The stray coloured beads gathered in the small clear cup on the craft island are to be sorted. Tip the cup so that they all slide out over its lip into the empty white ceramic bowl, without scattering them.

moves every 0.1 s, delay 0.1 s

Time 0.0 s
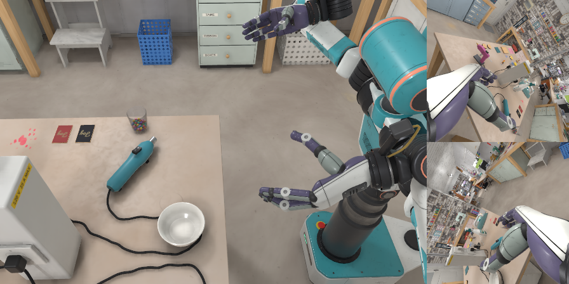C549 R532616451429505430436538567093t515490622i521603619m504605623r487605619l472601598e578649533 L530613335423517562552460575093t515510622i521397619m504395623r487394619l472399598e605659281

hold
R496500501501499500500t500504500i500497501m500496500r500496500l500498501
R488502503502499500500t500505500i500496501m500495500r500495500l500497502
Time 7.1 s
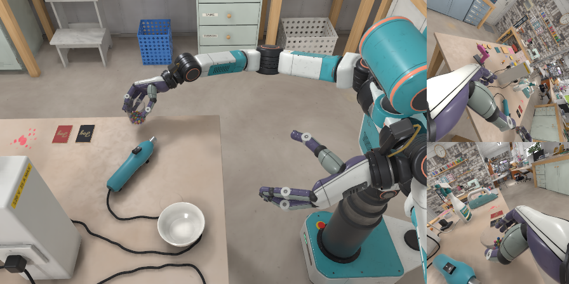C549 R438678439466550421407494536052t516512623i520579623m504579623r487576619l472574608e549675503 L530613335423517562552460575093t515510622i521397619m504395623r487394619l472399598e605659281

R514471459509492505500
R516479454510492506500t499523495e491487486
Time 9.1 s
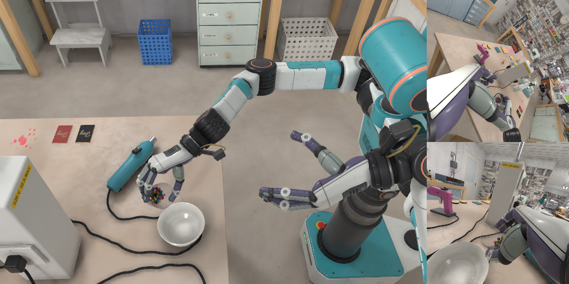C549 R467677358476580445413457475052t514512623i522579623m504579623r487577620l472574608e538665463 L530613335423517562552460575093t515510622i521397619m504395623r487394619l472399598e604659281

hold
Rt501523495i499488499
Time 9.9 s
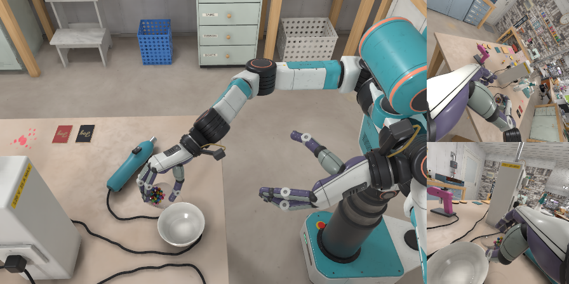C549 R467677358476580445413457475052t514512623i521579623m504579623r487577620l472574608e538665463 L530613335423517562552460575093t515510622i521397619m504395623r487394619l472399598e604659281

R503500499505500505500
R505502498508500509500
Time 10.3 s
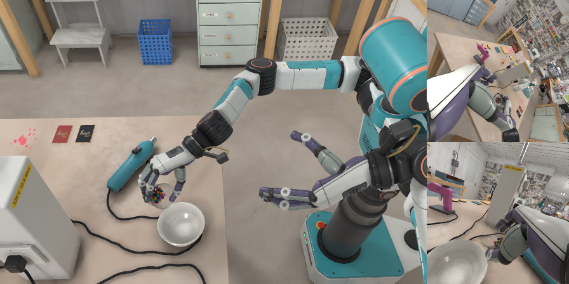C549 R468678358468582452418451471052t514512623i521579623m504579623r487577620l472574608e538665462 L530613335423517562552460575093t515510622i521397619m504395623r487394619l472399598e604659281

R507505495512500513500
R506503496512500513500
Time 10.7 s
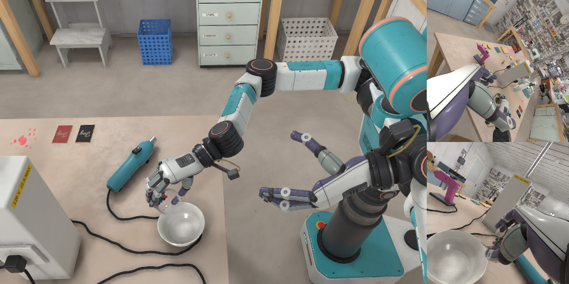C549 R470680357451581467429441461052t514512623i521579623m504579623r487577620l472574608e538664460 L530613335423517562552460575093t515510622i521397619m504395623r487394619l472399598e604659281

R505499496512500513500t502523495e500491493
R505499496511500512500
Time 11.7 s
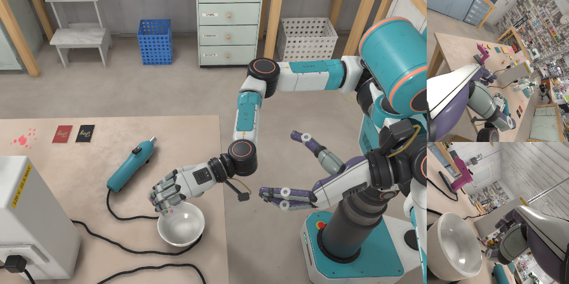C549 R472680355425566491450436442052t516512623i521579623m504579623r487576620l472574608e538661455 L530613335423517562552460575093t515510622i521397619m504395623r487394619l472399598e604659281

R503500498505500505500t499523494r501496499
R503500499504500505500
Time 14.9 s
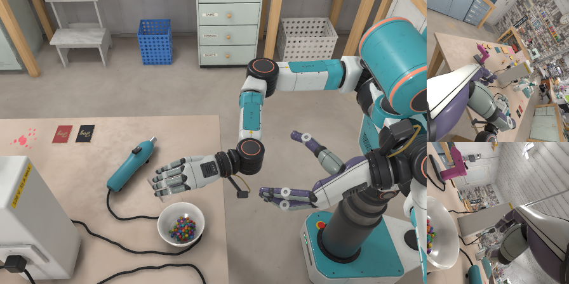C549 R471670363415553500457431442052t516512623i521579623m504578623r488577619l472573608e538663461 L530613335423517562552460575093t515510622i521397619m504395623r487394619l472399598e604660281

R486491532484503490500e501502526
R486492532484503490500e502504525
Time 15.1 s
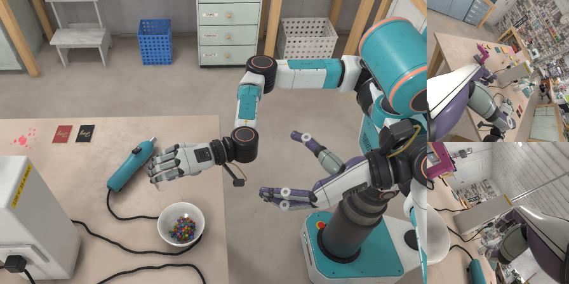C549 R468668370419559494451427452052t516512623i521579623m504578623r488577619l472573608e538663467 L530613335424517562552460575093t515510622i521397619m504395623r487394619l472399598e604659281

R486495533485503490500
R486495533485503491500
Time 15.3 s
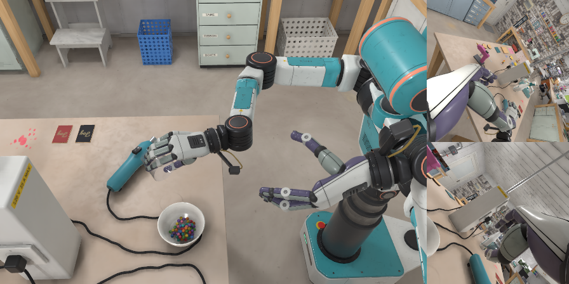C549 R465667377424564489444426462052t516512623i521579623m504578623r488577619l472573608e538665473 L530613335423517562552460575093t515510622i521397619m504395623r487394619l472399598e604659281

R487496533484503491500
R487497533484503490500e505506523
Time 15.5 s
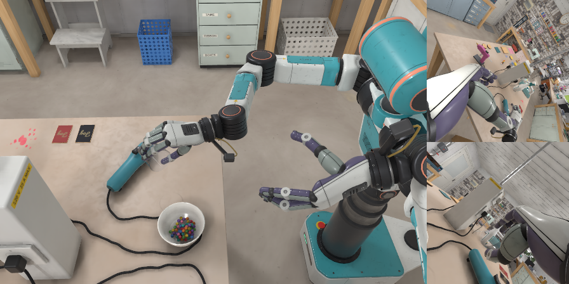C549 R462666384428568483438427472052t516512623i521579623m504578623r488577619l472573608e539667478 L530613335423517562552460575093t515510622i521397619m504395623r487394619l472399598e604659281

R486499533484503490500e505504522
R486499533484503490500
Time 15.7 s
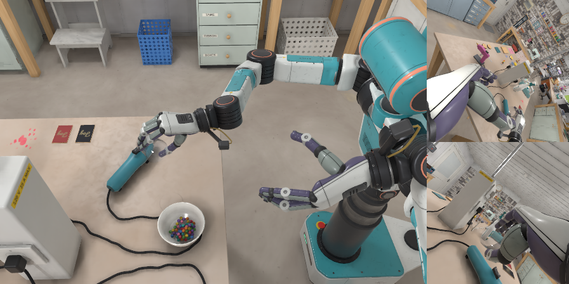C549 R459666391433570476432429482052t516512623i521579623m504578623r488577619l472573608e540668483 L530613335423517562552460575093t515510622i521397619m504395623r487394619l472399598e604659281

R486500534484503490500
R486500534484503491500
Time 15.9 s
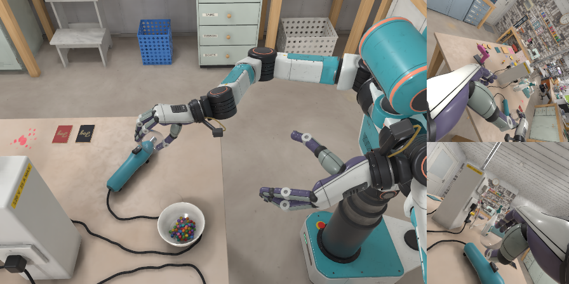C549 R457666396437572470427432490052t516512623i521579623m504578623r488577619l472573608e541669485 L530613335423517562552460575093t515510622i521397619m504395623r487394619l472399598e604660281

R486501533485503491500
R486503533485503490500e507503517
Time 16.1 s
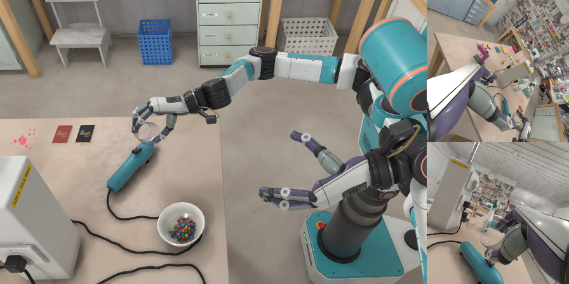C549 R454666403441572463422437500052t516512623i521579623m504578623r488577619l472573608e542671489 L530613335423517562552460575093t515510622i521397619m504395623r487394619l472399598e604659281

R486504533484503490500e507502516
R487504533484503490500
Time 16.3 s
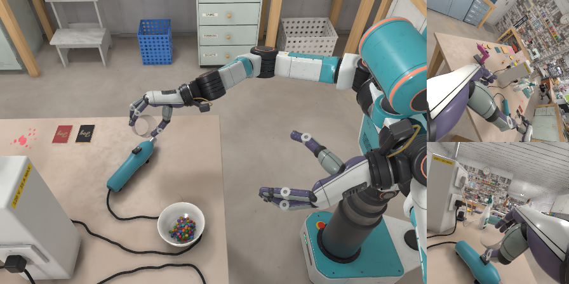C549 R450667412447571454417445510052t516512623i521579623m504578623r488577619l472573608e545672495 L529613335423517562552460575093t515510622i521397619m504395623r487394619l472399598e605659281

R487506532484503490500
R487507532484503491500
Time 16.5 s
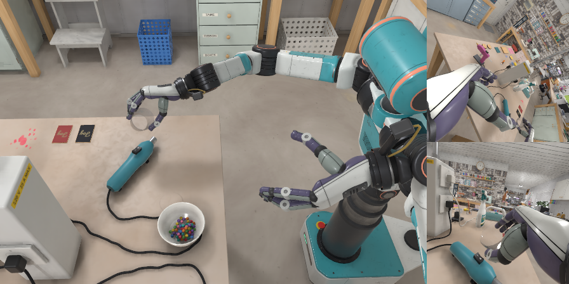C549 R448668417451570448414452517052t516512623i521579623m504578623r488577619l472573608e545673496 L530613335423517562552460575093t515510622i521397619m504395623r487394619l472399598e605659281

R487509532485503491500
R487511532485503490500
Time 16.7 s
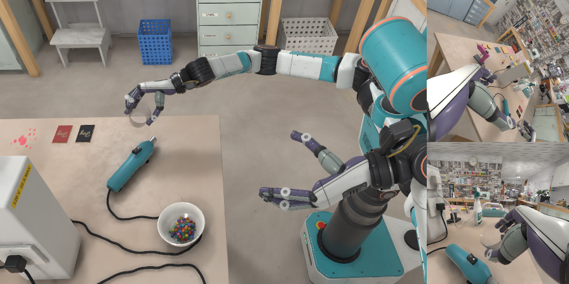C549 R444670425455566439411463525052t516512623i521579623m504578623r488577619l472573608e548675500 L530613335423517562552460575093t515510622i521397619m504395623r487394619l472399598e605659281

R488514530484503490500
R489519528484504490500e505507507
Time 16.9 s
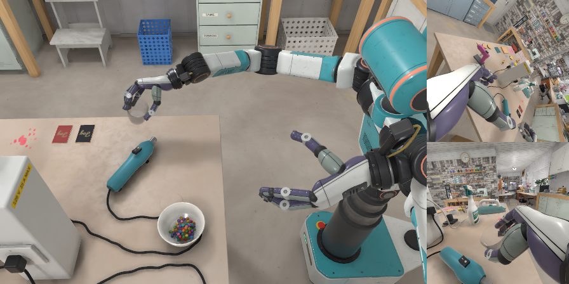C549 R441672432459561433409473531052t516512623i521579623m504578623r488577619l472573608e549677501 L530613335423517562552460575093t515510622i521397619m504395623r487394619l472399598e605659281

R490523524484504490500
R492527519485503491500
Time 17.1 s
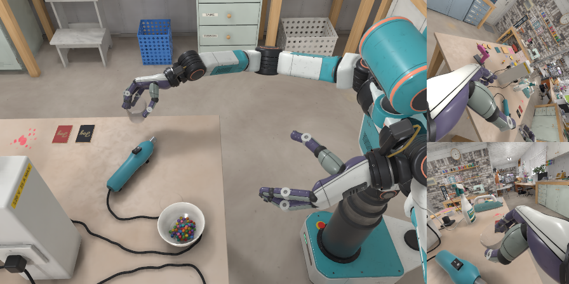C549 R439676436461557428408482535052t516512623i521579623m504578623r488577619l472573608e549677502 L530613335423517562552460575093t515510622i521397619m504395623r487394619l472399598e605659281

R495529513488502493500
R498527507492502495500
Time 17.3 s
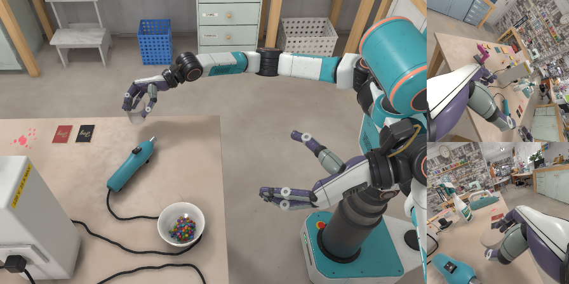C549 R437683441464550421408495539052t516512623i521579623m504578623r488577619l472573608e550682503 L530613335423517562552460575093t515510622i521397619m504395623r487394619l472399598e605659281

R500521502496501497500
R500514500
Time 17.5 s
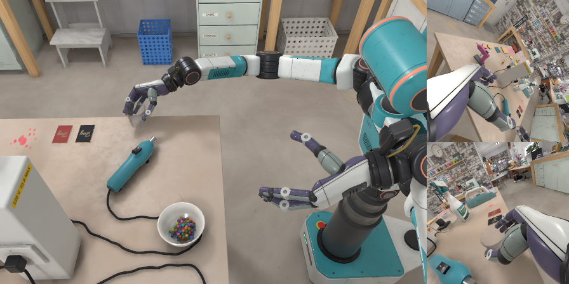C549 R437688442464547420409499540052t516512623i521579623m504578623r488577619l472573608e551683503 L530613335423517562552460575093t515510622i521397619m504395623r487394619l472399598e605659281

R500509500
R501504500
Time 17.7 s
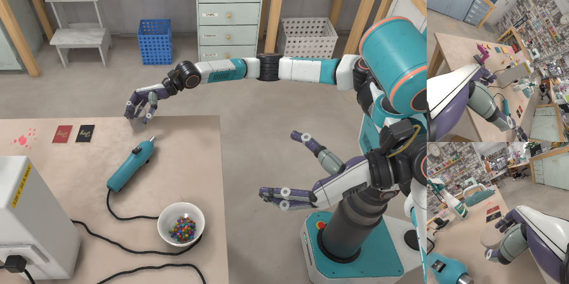C549 R437691442465547419409501540052t516512623i521579623m504578623r488577619l472573608e551685502 L530613335423517562552460575093t515510622i521397619m504395623r487394619l472399598e605659281

R501503500
hold
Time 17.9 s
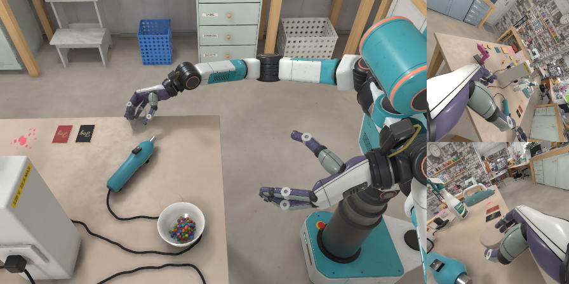C549 R437691442464546419409500540052t516512623i521579623m504578623r488577619l472573608e551686502 L530613335423517562552460575093t515510622i521397619m504395623r487394619l472399598e605659281

hold
Rt500513498i500492500m500495499r500499500
Rt499500500i499500500m499500500r500501500
Rt500499500i500501500m500501500l500501500
Rm500501500r500501500
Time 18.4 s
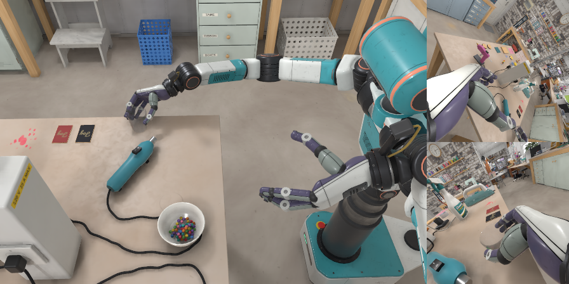C549 R437691442464546419409500540055t517510623i521581623m503579623r488577619l472573608e551686502 L530613335423517562552460575093t515510622i521397619m504395623r487394619l472399598e605659281

Rt500499500m500501500r500501500l500502500
Ri500501500m500501500r500502500l500502500
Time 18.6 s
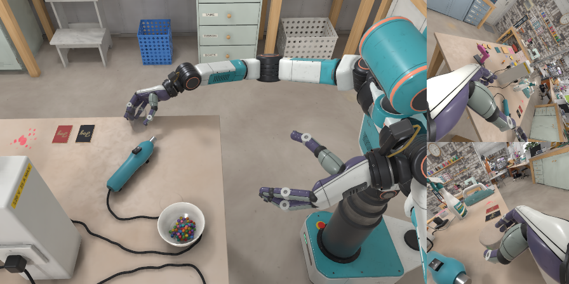C549 R437692442464547419409501541056t517510623i521581623m504580623r488578619l472574608e551686502 L530613335423517562552460575093t515510622i521397619m504395623r487394619l472399598e605659281

Rt499495499i500505500m500505500r500505500l500505499
Rt499494499i500508500m500509500r500511500l501509498
